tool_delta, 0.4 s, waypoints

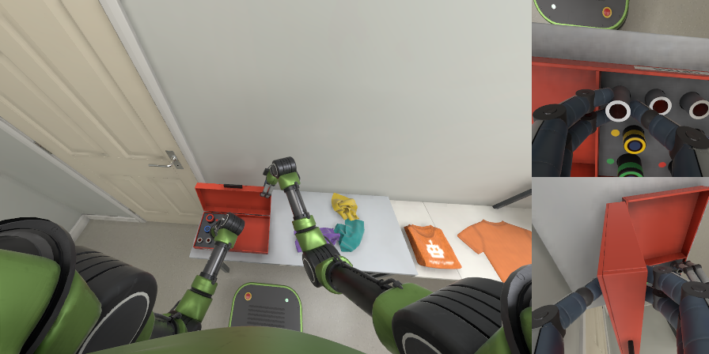R -6 736 454, -35 92 -16, -6 -20 -98, 28, tips 0 -23 146, 12 22 147, -12 22 147. L -198 885 259, 1 100 -1, -100 1 8, 13, tips 0 16 145, 12 -15 146, -12 -13 147. Base. Camera 941, 0 81 59, 100 0 0

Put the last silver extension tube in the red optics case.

R500500500500500500499t500501500i500500500m500500500 L500500505500500500487t500486495i500513495m500513495 B500500500
